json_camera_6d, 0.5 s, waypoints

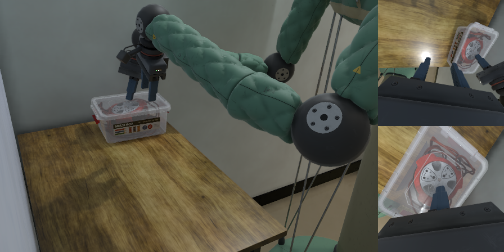R -212 -105 1217, -28 94 19, -93 -31 18, 0. L -116 -102 978, -14 73 66, -41 -66 63, 51. Camera 1326, 3 -90 -44
{"right": {"position": [-0.212, -0.105, 1.217], "rotation": [-0.227, 0.128, -0.966, -0.934, -0.310, 0.178], "gripper": 0.000}, "left": {"position": [-0.116, -0.102, 0.978], "rotation": [-0.901, 0.180, -0.394, -0.408, -0.656, 0.635], "gripper": 0.051}}

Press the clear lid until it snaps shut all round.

{"right": {"position": [-0.200, -0.096, 1.216], "rotation": [-0.229, 0.129, -0.965, -0.936, -0.301, 0.182], "gripper": 0.002}, "left": {"position": [-0.116, -0.102, 0.979], "rotation": [-0.901, 0.180, -0.394, -0.408, -0.656, 0.635], "gripper": 0.051}}
